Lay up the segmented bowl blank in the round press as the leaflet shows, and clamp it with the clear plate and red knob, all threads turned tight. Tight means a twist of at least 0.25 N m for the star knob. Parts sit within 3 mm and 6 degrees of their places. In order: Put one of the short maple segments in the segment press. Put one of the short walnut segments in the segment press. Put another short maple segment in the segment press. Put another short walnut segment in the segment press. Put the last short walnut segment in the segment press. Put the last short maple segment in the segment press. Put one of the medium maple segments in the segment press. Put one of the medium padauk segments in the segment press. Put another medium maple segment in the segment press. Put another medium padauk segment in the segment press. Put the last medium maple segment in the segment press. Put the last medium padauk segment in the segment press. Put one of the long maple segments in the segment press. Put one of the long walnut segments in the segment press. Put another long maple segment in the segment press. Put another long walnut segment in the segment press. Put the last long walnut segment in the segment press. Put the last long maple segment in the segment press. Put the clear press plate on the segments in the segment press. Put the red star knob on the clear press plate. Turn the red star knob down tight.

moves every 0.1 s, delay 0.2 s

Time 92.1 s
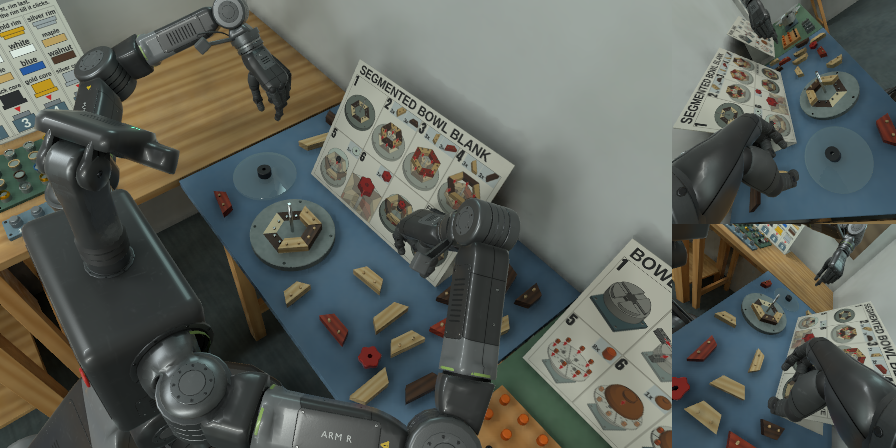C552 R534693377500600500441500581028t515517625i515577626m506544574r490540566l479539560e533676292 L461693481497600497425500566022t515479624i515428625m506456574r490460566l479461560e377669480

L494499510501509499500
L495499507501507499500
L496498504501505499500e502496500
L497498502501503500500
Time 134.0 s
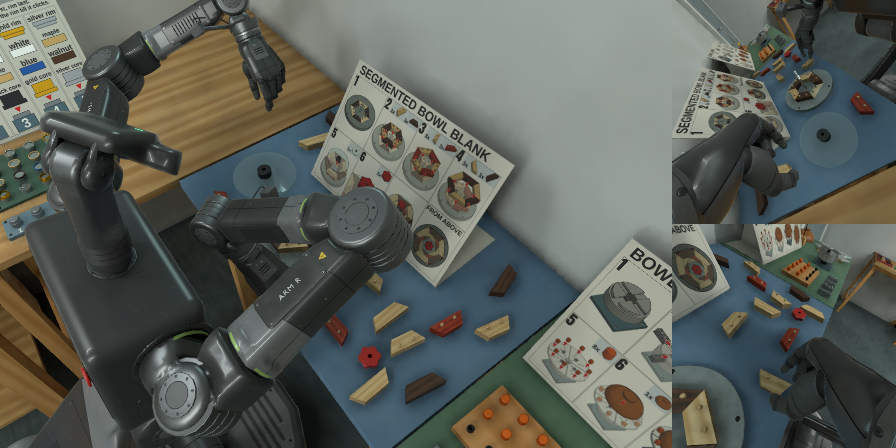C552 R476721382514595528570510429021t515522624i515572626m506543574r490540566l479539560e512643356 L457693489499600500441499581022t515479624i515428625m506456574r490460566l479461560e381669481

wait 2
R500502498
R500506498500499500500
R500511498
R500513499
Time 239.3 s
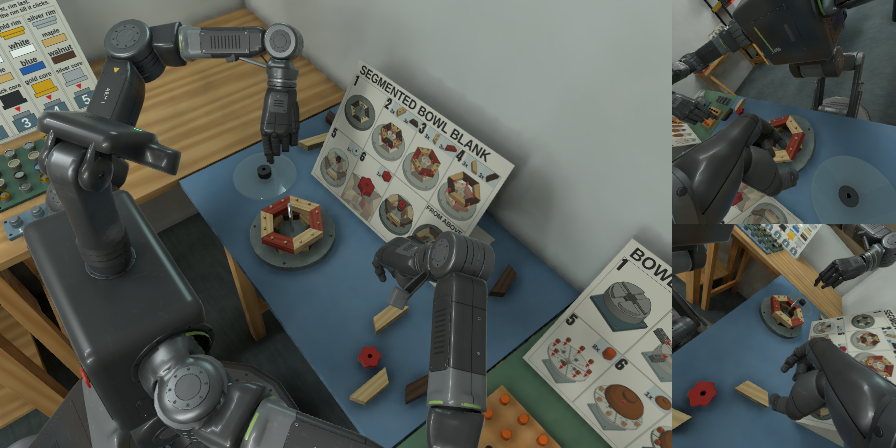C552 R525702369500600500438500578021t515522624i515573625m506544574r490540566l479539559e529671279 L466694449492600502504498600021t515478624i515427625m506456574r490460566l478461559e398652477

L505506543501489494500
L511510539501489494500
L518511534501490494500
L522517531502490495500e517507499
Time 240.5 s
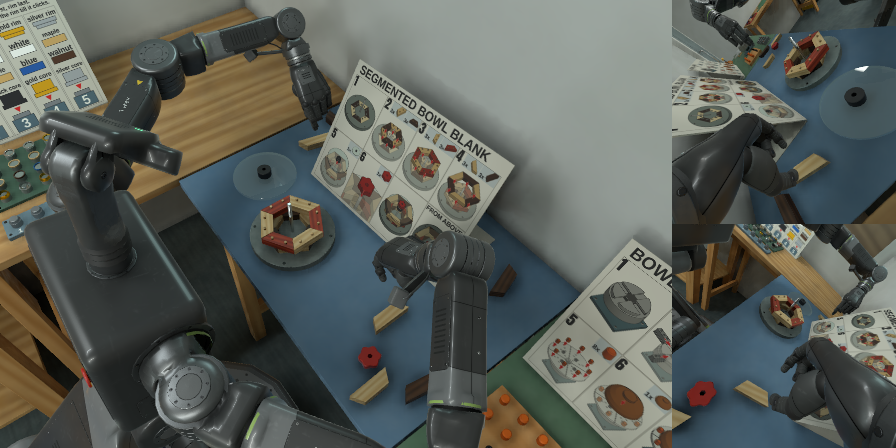C552 R525702370500600500438500578021t515522624i515573625m506544574r490540566l479539559e529671279 L485711493511599504463500593021t515478624i515427625m506456574r490460566l478461559e407664478

L499512501
L500506500
hold
hold
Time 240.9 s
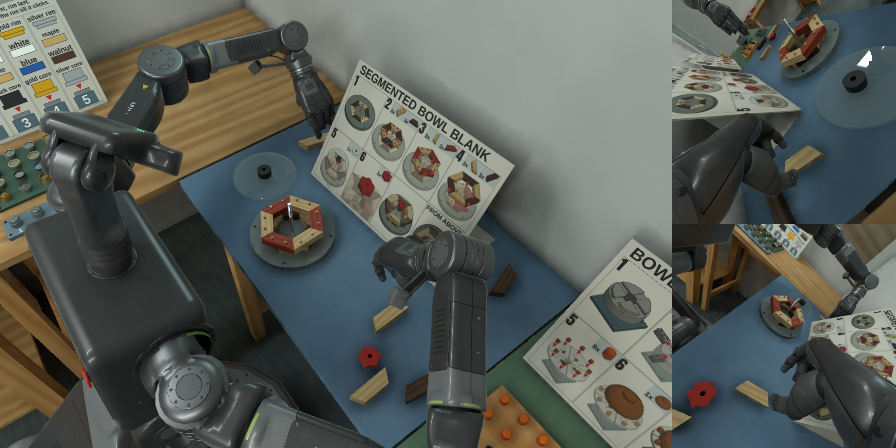C552 R525702369500600500438500578021t515522624i515573625m506544574r490540566l479539559e529671279 L486720495512599505461500592021t515478624i515427625m506456574r490460566l478461559e408667478

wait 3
L499498499
hold
hold
L499499499
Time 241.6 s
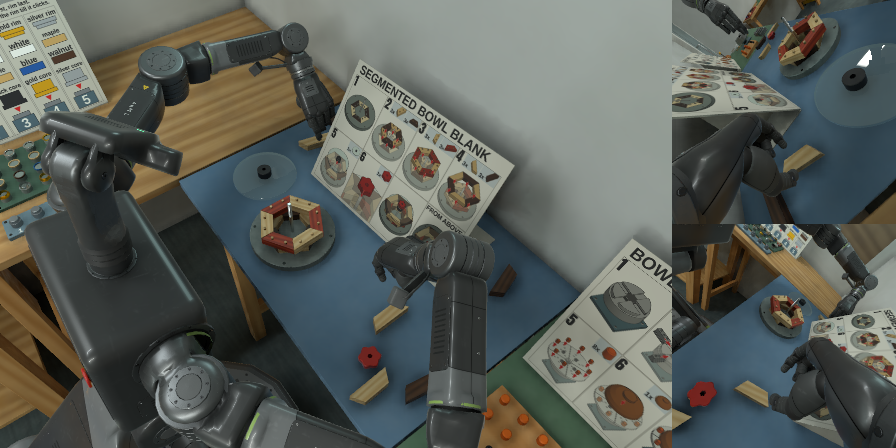C552 R525702369500600500438500578021t515522624i515573625m506544574r490540566l479539559e529671279 L486721495512599506461500592021t515478624i515427625m506456574r490460566l478461559e409668478

L499502499
L499505499
L499509499
L499512499500500499500
L499512499
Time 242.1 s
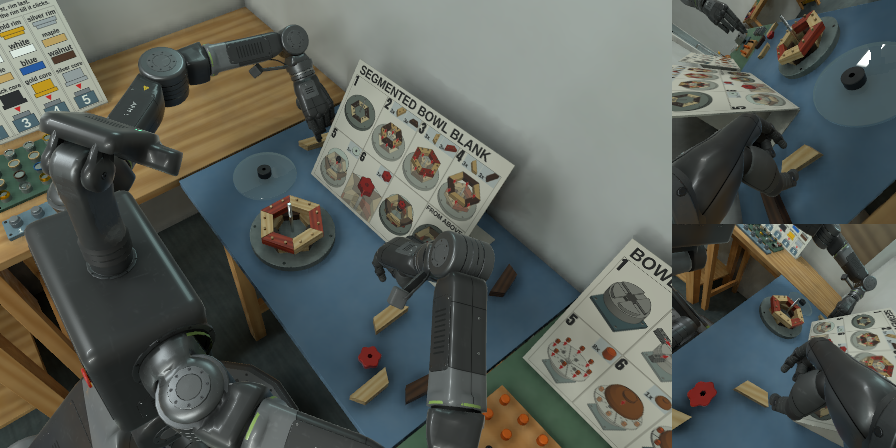C552 R525702369500600500438500578021t515522624i515573625m506544574r490540566l479539559e529671279 L486722495512599505461500592021t515478624i515427625m506456574r490460566l478461559e408668478

L499510500
L499506500
L498504500
hold
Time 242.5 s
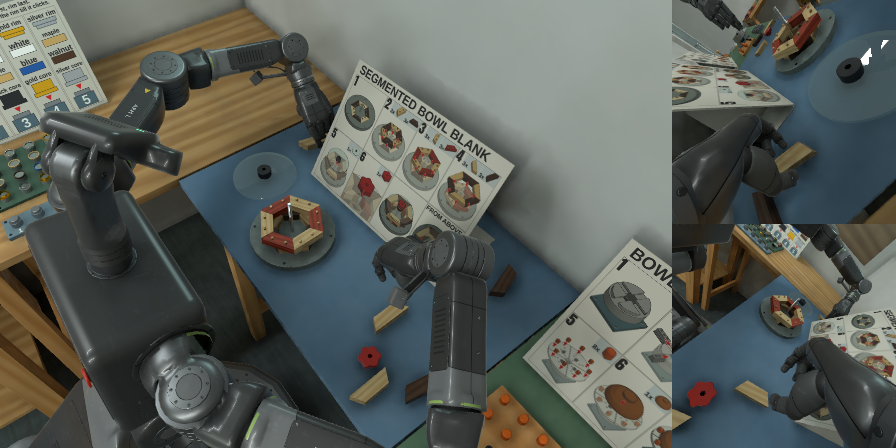C552 R525702369500600500438500578021t515522624i515573625m506544574r490540566l479539559e529671279 L486728495513599505461500592021t515478624i515427625m506456574r490460566l478461559e408671478

L499500499
hold
hold
Lt500498500i500502500
Lt500496500i500504500
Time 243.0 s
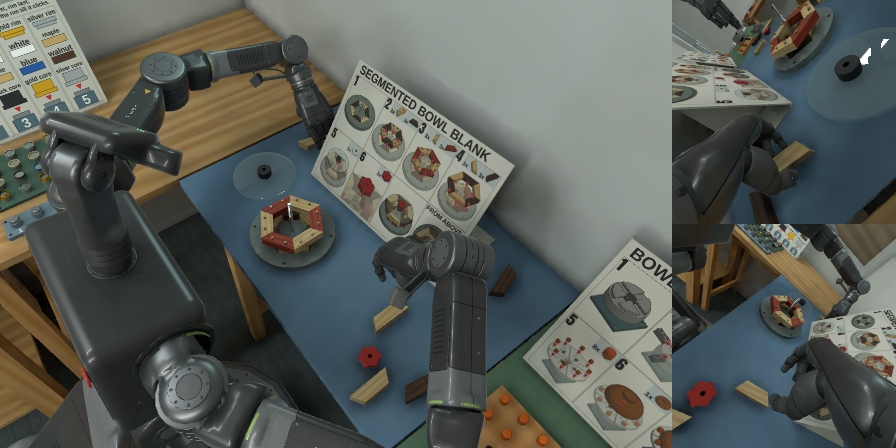C552 R525702369500600500438500578021t515522624i515573625m506544574r490540566l479539559e529671279 L486729495513599505461500592021t515478624i515427625m506456574r490460566l478461559e408672478

hold
Lt500496500i500504500
Lt500497500i500504500
Lt500497500i500504500
Lt500497500i500504500
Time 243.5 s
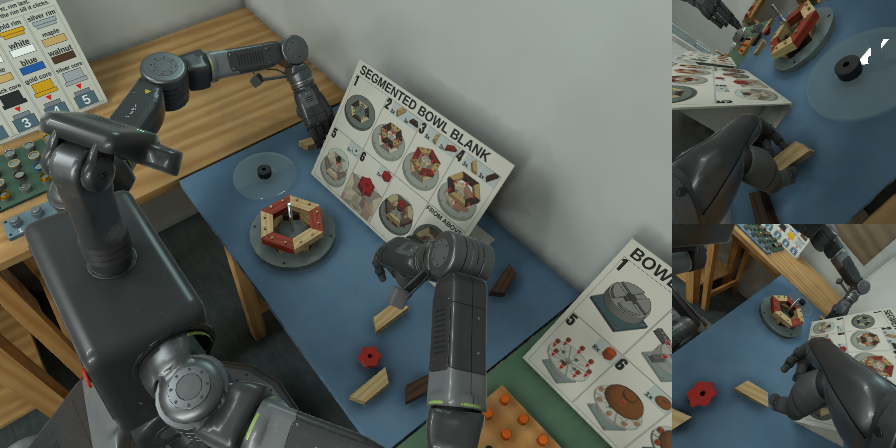C552 R525702369500600500438500578021t515522624i515573625m506544574r490540566l479539559e529671279 L486729495513599505461500592015t515474624i515431625m506456574r490460566l478461559e408672478

Lt500499500i500499500
Lt500496499i500505499m500500499
Lt500490497i501511497m500500497r500500497l500500498
Lt501486496i502516495l501500497
Lm500500497r500500497
Lt501485496m500500497r500500497l501499498
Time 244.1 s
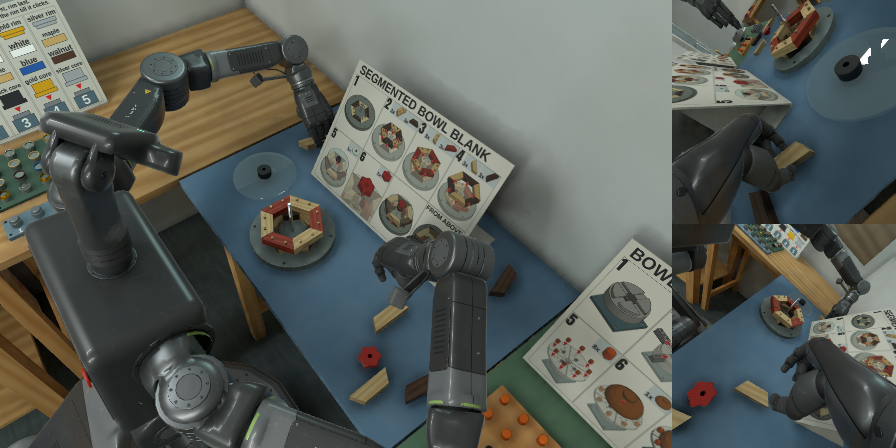C552 R525702369500600500438500578021t515522624i515573625m506544574r490540566l479539559e529671279 L486729495513599505461500592010t515471624i515435625m506456572r490460564l478460558e408672478

Li502514496m500500497l500500498
Lm500500497r500500497l500500498
L499497499m500500497r500499497l500500498
L498492499
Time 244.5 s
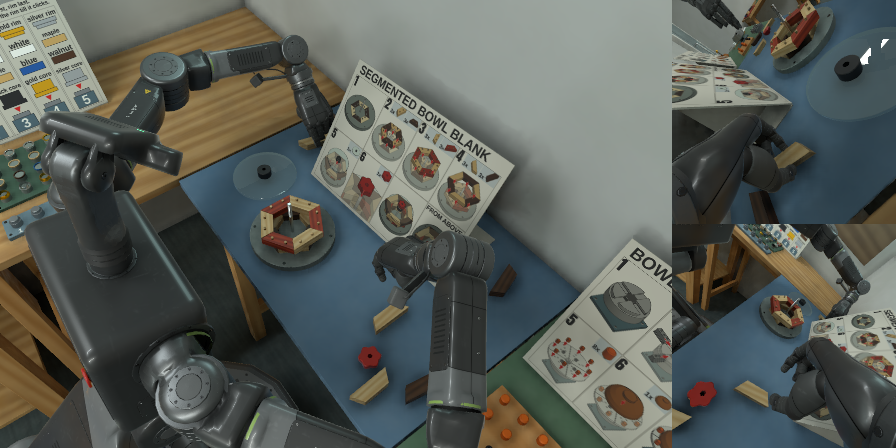C552 R525702369500600500438500578021t515522624i515573625m506544574r490540566l479539559e529671279 L486729495513599505461500592010t515471624i515435625m506456569r490460561l479460555e408672478

L497485498m500500497r500499497l500499498e498490499
L495476495
L492469492500501500500
L486467484500502500500m500499498r500499499l500499498
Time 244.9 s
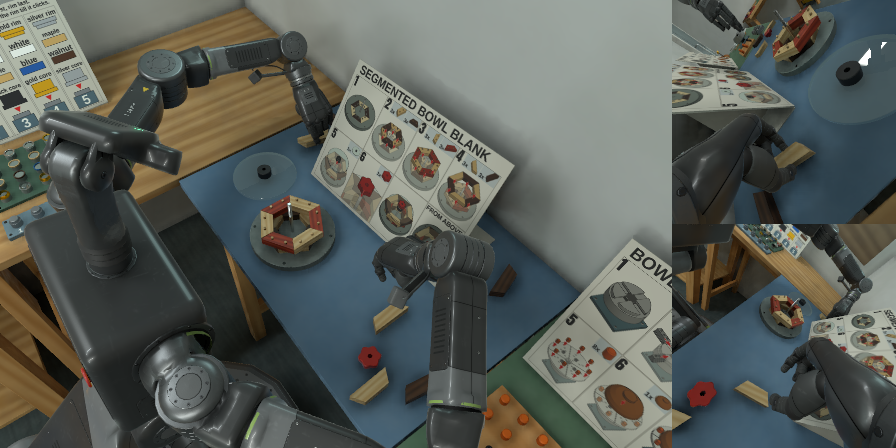C552 R525702370500600500438500578021t515522624i515573625m506544574r490540566l479539559e529671279 L486726495513599505461500592010t515471624i515435625m506456566r490459558l479460553e407670478

L482466477500504500500
L478469472500505500500e472484502
L476472469500506500500t502486496r500498499
L477475466499506500500
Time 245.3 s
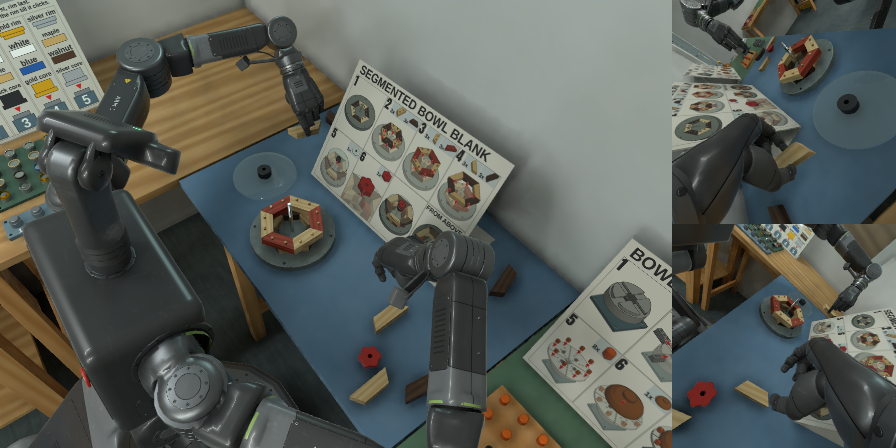C552 R525702369500600500438500578021t515522624i515573625m506544574r490540566l479539559e529671279 L480711487513599505465500594010t515471624i515435625m506455563r490458556l478458551e399664479

L480478463499506501500
L486485459499506501500
Re501500501 L492492456500507500500e493494499
L498500454500507500500
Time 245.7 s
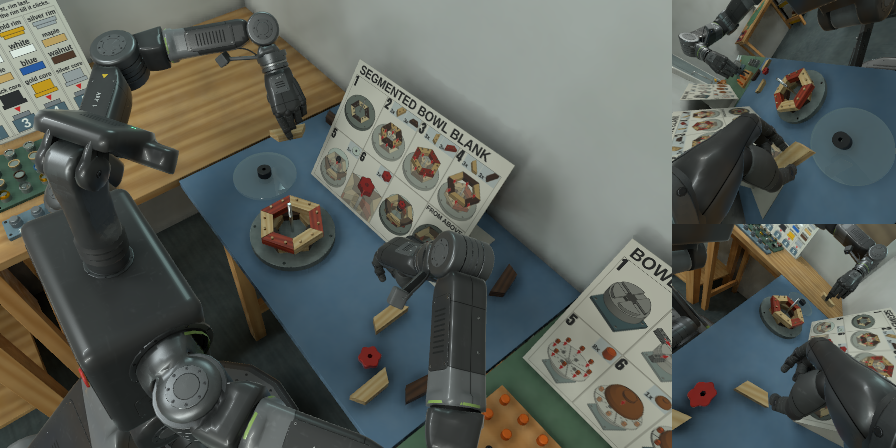C552 R525702369500600500438500578021t515522624i515573625m506544574r490540566l479539559e529671279 L471702473513599504473499596010t515471624i515435625m506455563r490457556l478458551e388660480

L502505453499506500500
L505506454499506500500e510497499
L505508457499505500500
L505509464500505500500
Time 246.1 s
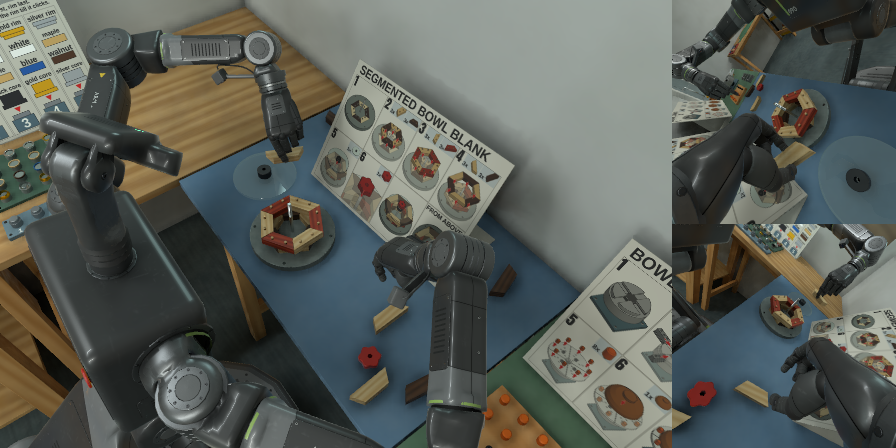C552 R525702369500600500438500578021t515522624i515573625m506544574r490540566l479539559e529671279 L471703453514599503482499598010t515471624i515435625m506455563r490456556l478458551e387658479

L504511471
L502514481499502500500
L500515489e504503500
Re500502501 L499511495
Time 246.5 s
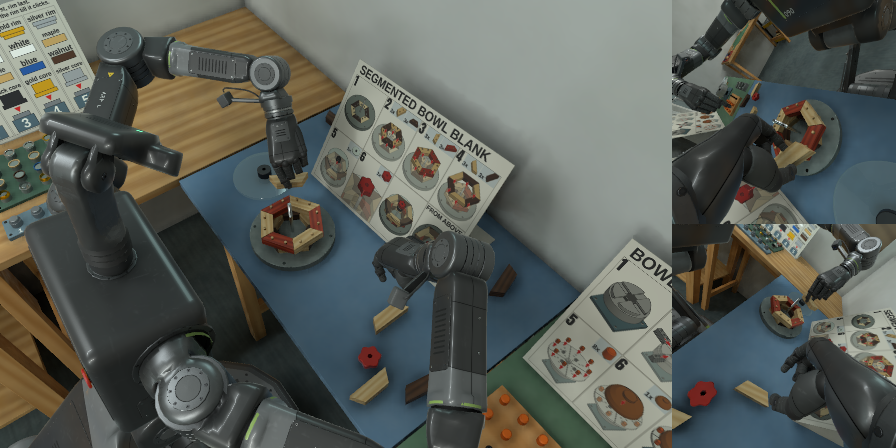C552 R525702369500600500438500578021t515522624i515573625m506544574r490540566l479539559e529671279 L474707439513599502488499599010t515471624i515435625m506455563r490456556l478458551e392657479

L498506496
hold
hold
hold
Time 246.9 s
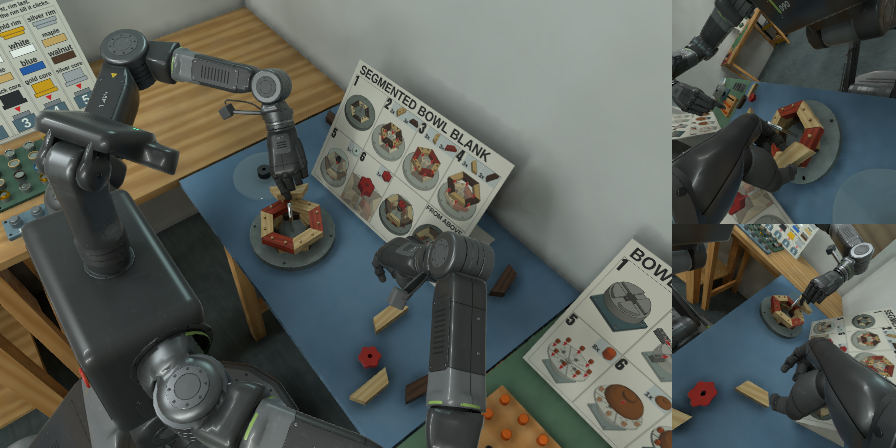C552 R525702369500600500438500578021t515522624i515573625m506544574r490540566l479539559e529671279 L474712437513599502489500599010t515471624i515435625m506455563r490456556l478458551e394659479

hold
L499499500
L499501500
L499502499500501499500
L499502499
L498502499500501499500
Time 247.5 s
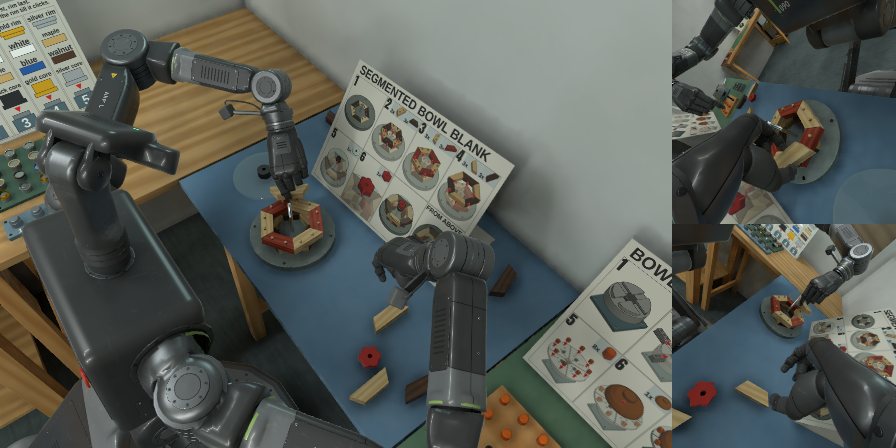C552 R525702369500600500438500578021t515522624i515573625m506544574r490540566l479539559e529671279 L474712437513599501489500599010t515471624i515435625m506455563r490456556l478458551e393659479

hold
L499501500
L499501500
L499502500
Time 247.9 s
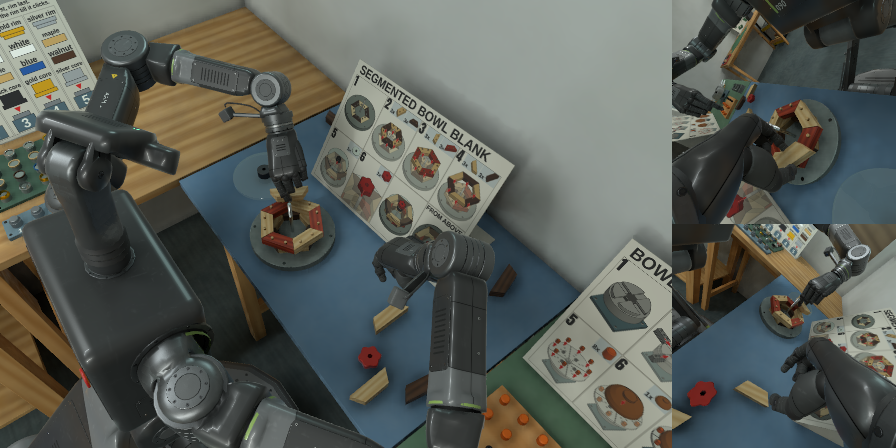C552 R525702369500600500438500578021t515522624i515573625m506544574r490540566l479539559e529671279 L473713437515599501490500599010t515471624i515435625m506455563r490456556l478458551e393660479

L499502500
L499502500
L499502500
L499502499
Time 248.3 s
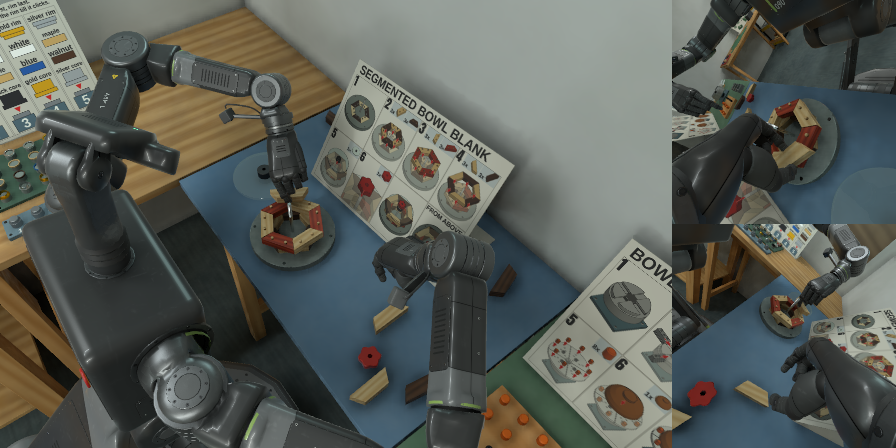C552 R525702369500600500438500578021t515522624i515573625m506544574r490540566l479539559e529671279 L473714437515599501490500599010t515471624i515435625m506455563r490456556l478458551e393660479

L499502499
hold
L499501500
hold
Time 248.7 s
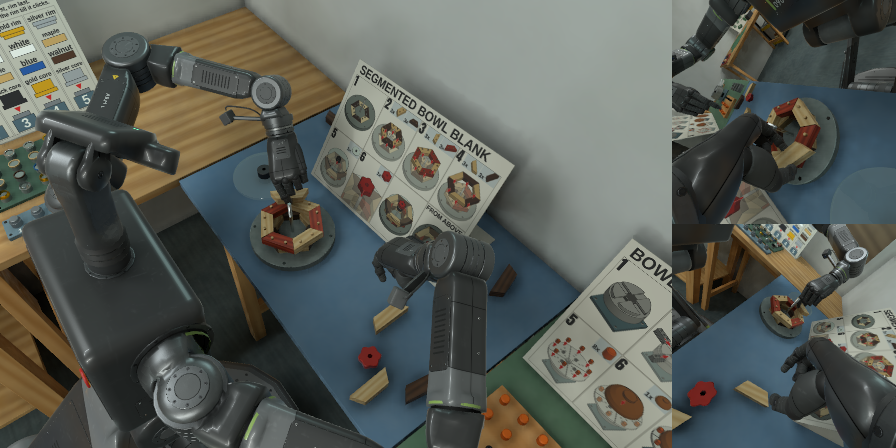C552 R525702369500600500438500578021t515522624i515573625m506544574r490540566l479539559e529671279 L473715437515599501490500599010t515471624i515435625m506455563r490456556l478458551e393661480

hold
L499499500
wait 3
Lt500487497i502512497
Lt500495499i501505499
Lt500501500i500499500
Lt500501500
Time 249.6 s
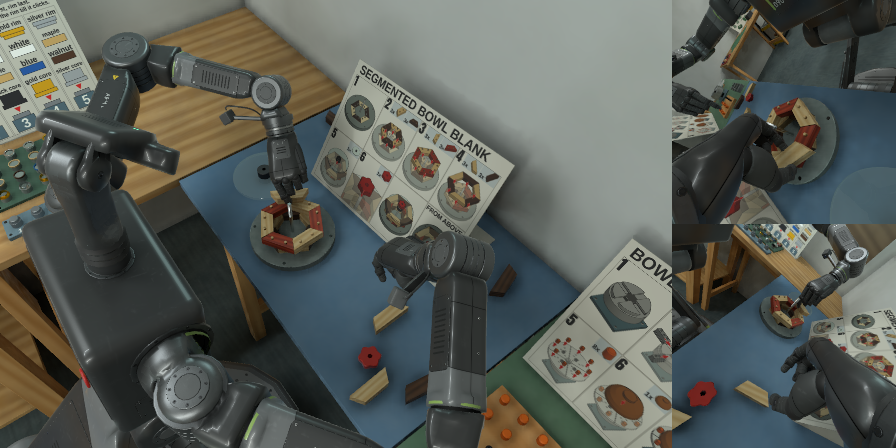C552 R525702369500600500438500578021t515522624i515573625m506544574r490540566l479539559e529671279 L473715437515599501490500599010t515471624i515435625m506455563r490456556l478458551e393661480

Lt500502500i500499500
Lt500502500i500498500
Lt500504500i500497500
Lt500503500
Lt500503500m500501503r500501502l500501501
Li500499500m500501506r500504504l501502505
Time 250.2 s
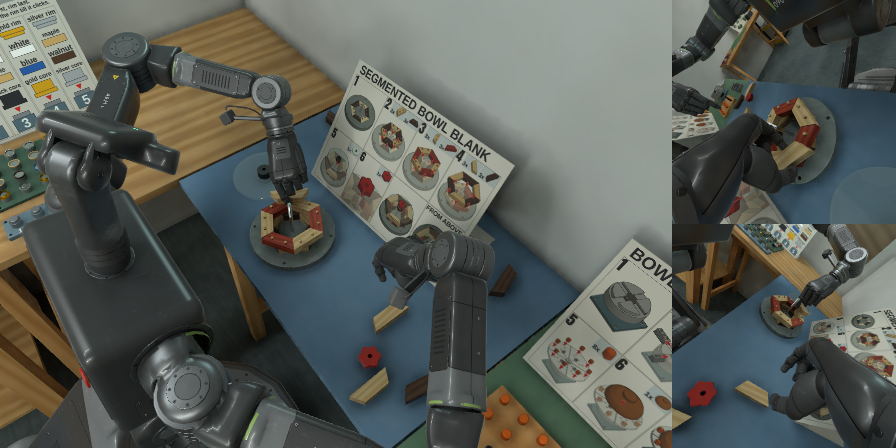C552 R525702369500600500438500578021t515522624i515573625m506544574r490540566l479539559e529671279 L473715437515599501490500599015t515474624i515432625m506455563r490456556l478458551e393661480

Lm500500506r500501505l500501504
Li500499500m500500506r500501503l501502504
Lm500500506r500499504l500501504
Lm500501504l501501504
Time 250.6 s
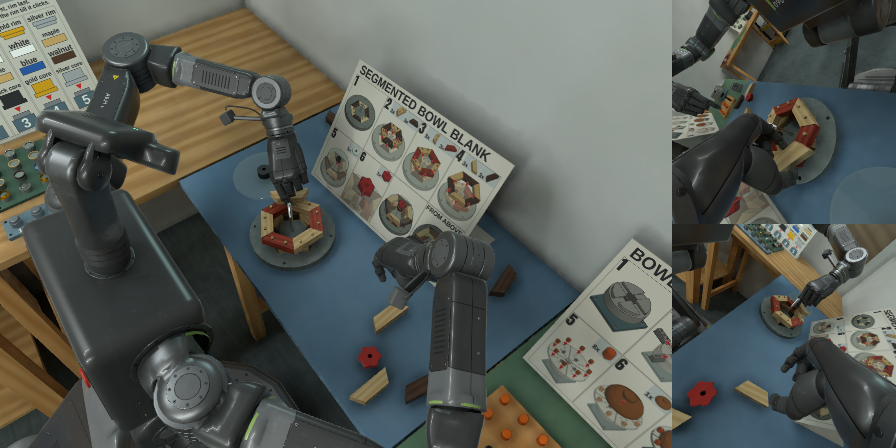C552 R525702369500600500438500578021t515522624i515573625m506544574r490540566l479539559e529671279 L473715437515599501490500599019t515477624i515430625m506456568r490459560l478460554e393661480

Lm500500502r500500503
Lt500502500i500499500m500500501
L499495499r500500502l500500501
L499490499r500501501
